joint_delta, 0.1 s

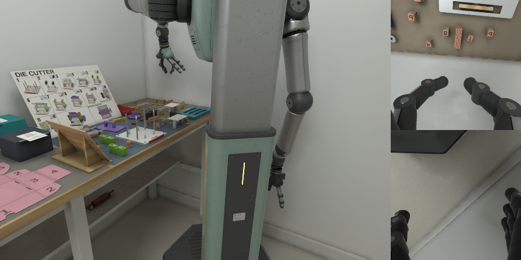R joints -17 10 -2 46 -6 -28 2, 150 -334 433, 1 -5 -100, 99 11 0, 126, tips 0 -75 145, 23 74 147, 0 74 147, -23 74 147. L joints 101 22 -112 62 -64 17 4, 713 169 1035, 17 -15 -97, 64 76 0, 21, tips 0 20 145, 23 -102 129, 0 -18 146, -23 -103 129. Torso joints 816. Base. Camera -856 308 1207, 92 -19 -34, -19 -98 2

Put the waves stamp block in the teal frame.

Rt500500500i500500500m500500500r500500500 L475500498496520485497501t500500500i500500500m500500500r500500500 B500500500
